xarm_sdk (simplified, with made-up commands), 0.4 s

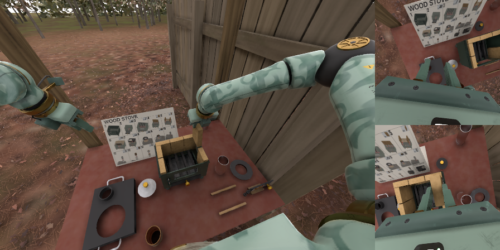R 517 -196 333, 41 0 -91, 1 -100 1, 25. L 531 231 424, 30 -17 -94, -48 -88 1, 36. Base. Head -17 43. Camera 123 -24 730, 70 -22 -68, -30 -96 0
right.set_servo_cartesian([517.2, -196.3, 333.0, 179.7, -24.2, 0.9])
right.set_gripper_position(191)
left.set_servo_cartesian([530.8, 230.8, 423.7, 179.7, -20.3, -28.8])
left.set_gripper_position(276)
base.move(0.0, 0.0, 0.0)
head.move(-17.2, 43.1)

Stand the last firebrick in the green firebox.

right.set_servo_cartesian([514.7, -198.7, 294.0, 180.6, -25.3, 0.6])
right.set_gripper_position(2)
left.set_servo_cartesian([530.3, 230.7, 423.7, 179.7, -20.3, -28.8])
